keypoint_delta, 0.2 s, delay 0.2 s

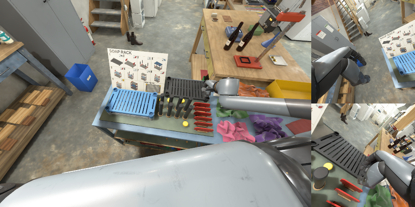R 313 548 407, 1 100 1, 15 -1 99, 22, tips 18 27 122, 25 65 124, 6 66 124, -13 40 66. L -452 157 277, 0 100 0, 17 0 -99, 21, tips 17 -20 123, 26 -70 125, 6 -44 76, -13 -40 67. Base. Head -10 59. Camera 706, 0 86 52, 100 0 0

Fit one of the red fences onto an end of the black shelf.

R513543480499501495501501504t499498501i500503501m500502501r500500501 L500500500499500505501500496t500499500i500499500m500500499r500500500 B500500500 E501500
